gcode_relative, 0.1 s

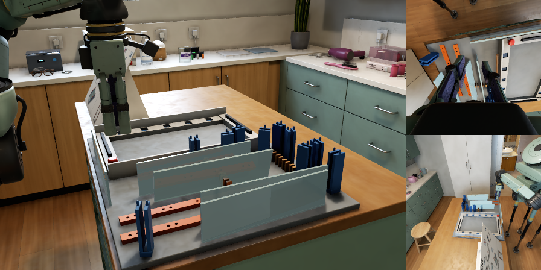R 445 -37 185, 1 0 -100, 49 87 0, 36. Base. Camera 149 -623 405, 60 71 -37, 75 -66 -3

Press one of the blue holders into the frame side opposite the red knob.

G91 G1 X-9.0 Y-26.0 Z-0.5 A0.1 B-0.2 C-2.2 S36.1
